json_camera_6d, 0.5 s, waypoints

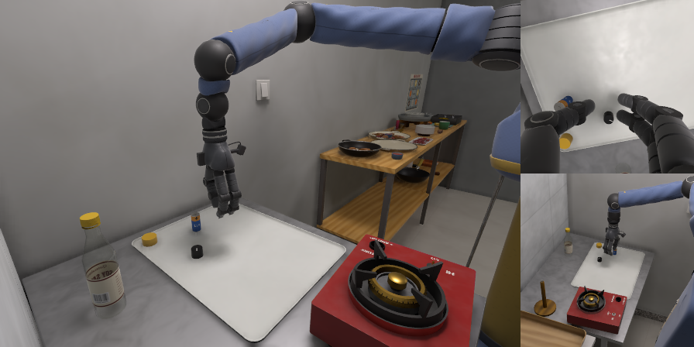R -106 86 730, 3 94 33, 55 26 -79, 36, tips 0 -32 175, 15 27 177, -15 27 177. Base. Camera 446, -1 -94 -33
{"arm": {"position": [-0.106, 0.086, 0.730], "rotation": [0.832, -0.204, 0.516, 0.554, 0.261, -0.790], "gripper": 0.036, "thumb": [0.000, -0.032, 0.175], "index": [0.015, 0.027, 0.177], "middle": [-0.015, 0.027, 0.177]}, "base": [0.000, 0.000, 0.000]}

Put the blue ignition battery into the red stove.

{"arm": {"position": [-0.197, 0.088, 0.811], "rotation": [0.864, -0.184, 0.469, 0.504, 0.285, -0.815], "gripper": 0.040, "thumb": [0.000, -0.032, 0.176], "index": [0.015, 0.031, 0.178], "middle": [-0.015, 0.030, 0.178]}, "base": [0.000, 0.000, 0.000]}
